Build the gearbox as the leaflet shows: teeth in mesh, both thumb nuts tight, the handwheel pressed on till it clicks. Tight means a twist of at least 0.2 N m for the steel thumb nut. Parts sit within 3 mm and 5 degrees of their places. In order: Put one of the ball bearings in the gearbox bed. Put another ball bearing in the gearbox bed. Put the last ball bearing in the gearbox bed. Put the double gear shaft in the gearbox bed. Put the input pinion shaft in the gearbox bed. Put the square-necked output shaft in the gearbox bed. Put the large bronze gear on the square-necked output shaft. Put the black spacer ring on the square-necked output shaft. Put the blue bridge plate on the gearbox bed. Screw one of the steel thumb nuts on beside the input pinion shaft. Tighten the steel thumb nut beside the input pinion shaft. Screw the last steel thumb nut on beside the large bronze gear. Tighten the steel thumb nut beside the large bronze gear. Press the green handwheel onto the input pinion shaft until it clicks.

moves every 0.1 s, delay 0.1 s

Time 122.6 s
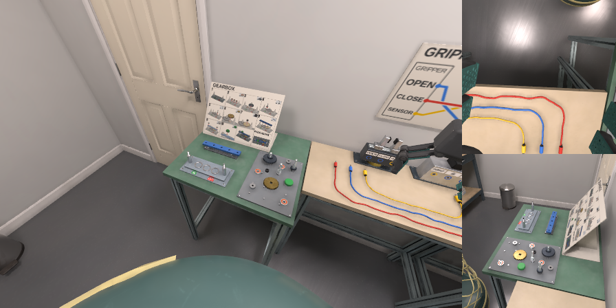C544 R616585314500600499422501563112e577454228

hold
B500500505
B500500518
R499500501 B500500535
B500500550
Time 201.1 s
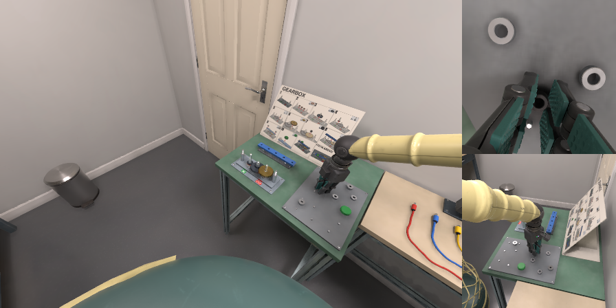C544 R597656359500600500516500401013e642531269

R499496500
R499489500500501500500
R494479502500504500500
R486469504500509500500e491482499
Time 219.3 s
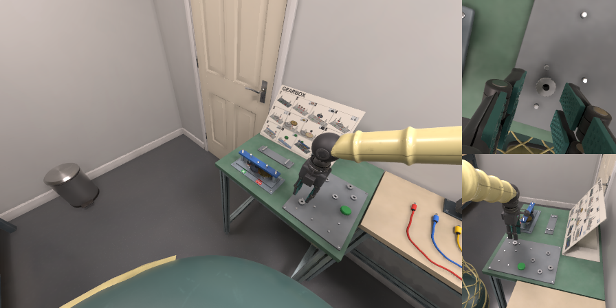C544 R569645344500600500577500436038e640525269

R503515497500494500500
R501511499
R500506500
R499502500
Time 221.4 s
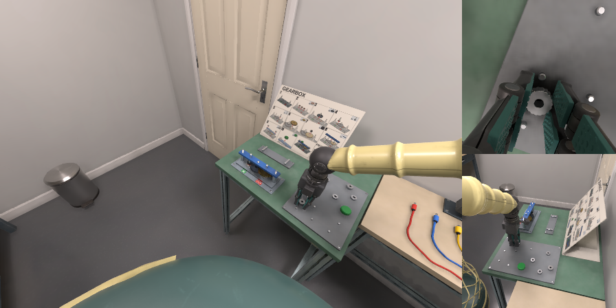C544 R570655344500600500580500440022e641531271

R498485501e500494496
R492474507500498500500e497490498
R486466514500495500500e491487503
R477465524499492500500e484489513
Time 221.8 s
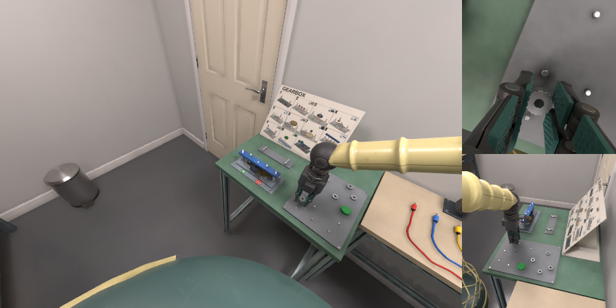C544 R568647346500600500581501442022e639527271

R469470531499490500500e478494522
R466476535500489499500e474498528
R465480537501488500500e473501529
R464483537501488500500e471503530
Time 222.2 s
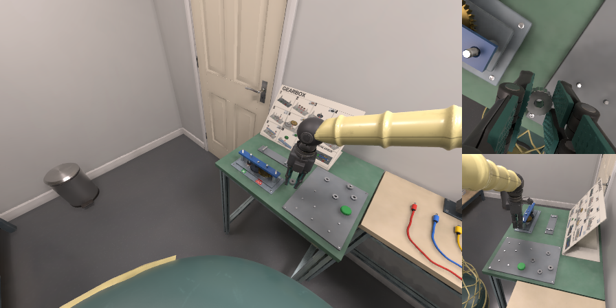C544 R555635359500600499589499455022e628525282

R463484537500489500500e469505531
R463486538500489500500e469507530
R463487539501488500500e468508529
R463489538501488500500e466510529
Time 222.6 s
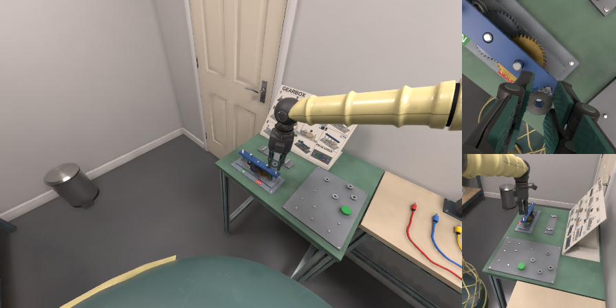C544 R539628376500600499596500471022e614528295

R462491538501489500500e464512529
R462494539501489500500e462513528
R463499539501489500500e461516527
R467507534501491500500e463518525
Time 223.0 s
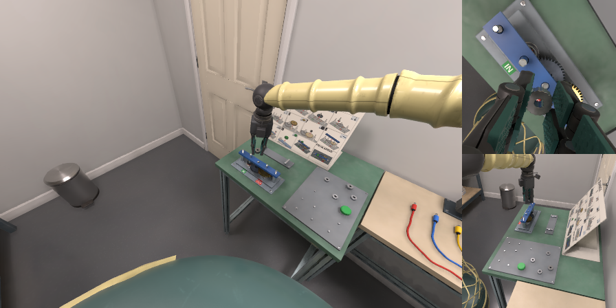C544 R523625393500600499599500488022e598535308

R473514528501493500500e469519520
R484516517501495500500
R494515508
R500510502
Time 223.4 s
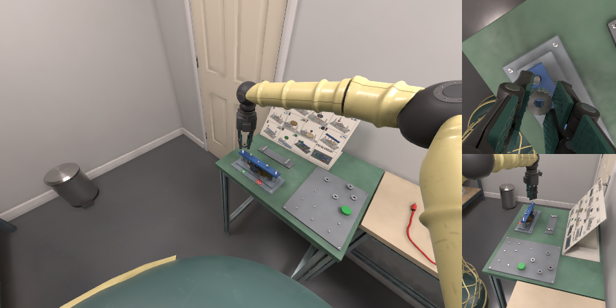C544 R513630403500600499600500498022e588541315

R501506499
hold
R500501500
hold
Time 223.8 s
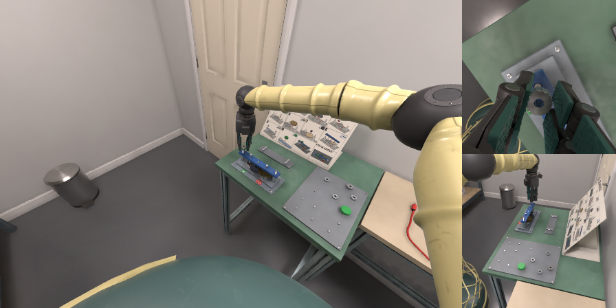C544 R513633403500600499600500498022e588542315

hold
hold
R500501500
R500503500
R500505500
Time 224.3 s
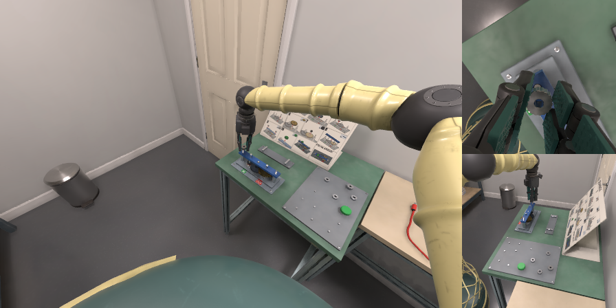C544 R513634403500600499600500498022e588542315

R500505500
R500505500
R500506500
R500508500
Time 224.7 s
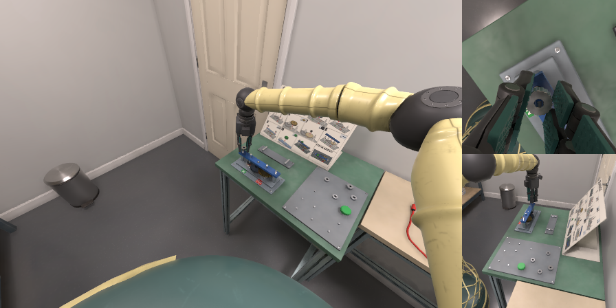C544 R513635404500600500600500498022e588543316

R500500501
R500500500
hold
hold
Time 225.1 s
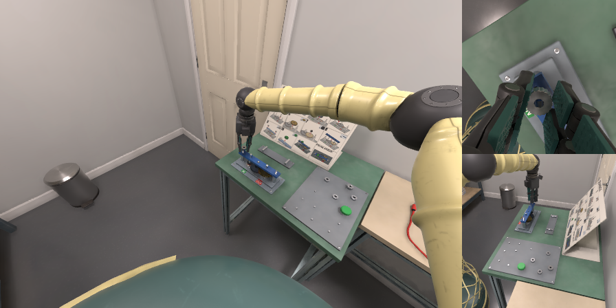C544 R513635403500600499600500498022e588542315

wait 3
R499501500
R499503500
R499505500
R499507500
R499509500500499500500
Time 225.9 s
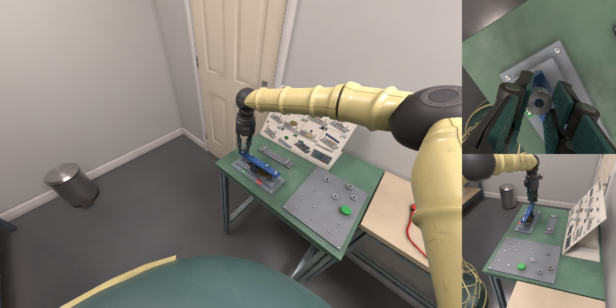C544 R513635404500600500600500497022e588542316

R500500500500500500500
R499500500
hold
hold
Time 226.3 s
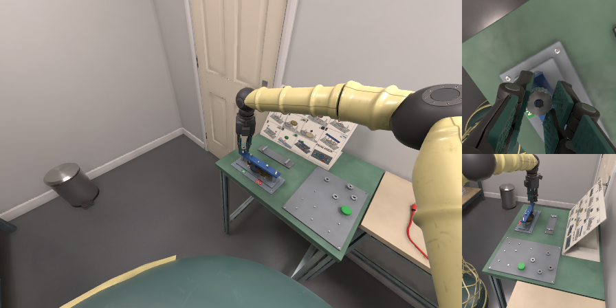C544 R513635403500600500600500497022e587542315

hold
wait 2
R500501499500499500500
R500502499
R500503499
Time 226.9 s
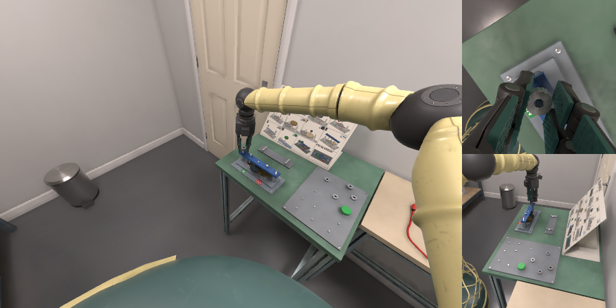C544 R513635403500600500600500498022e588542315

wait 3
R501503500
R501503499
R501503498
R501503499
R500503500
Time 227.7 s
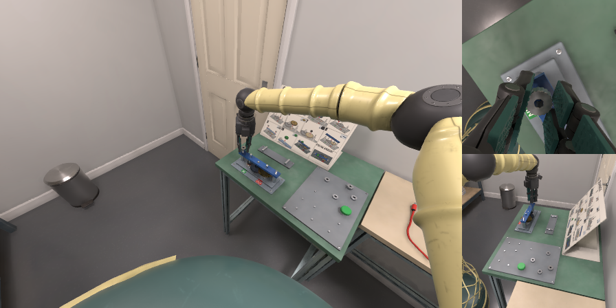C544 R513635403500600501600500498022e588542315

hold
hold
R500501500
hold
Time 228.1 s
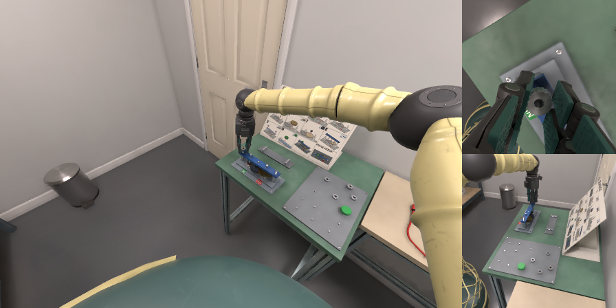C544 R513636404500600500600500498022e587543315

R500502500
R500503500
R500503500
R500502499
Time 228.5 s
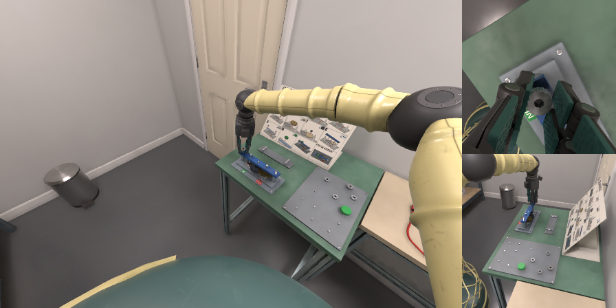C544 R513637404500600500600500498022e587543316

R500502499
R501503500
R500504500
hold
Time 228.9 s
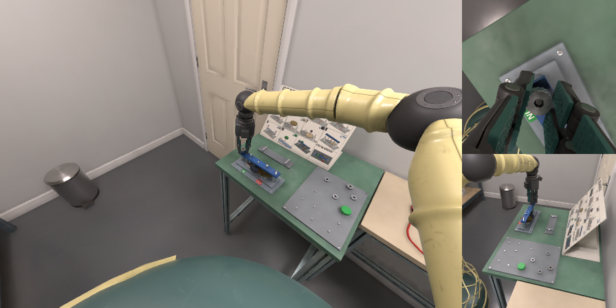C544 R513637404500600500600500498022e587543316

hold
hold
hold
R500503500
hold
R500500500
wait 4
R500500500500514500500
R500500500500529500500
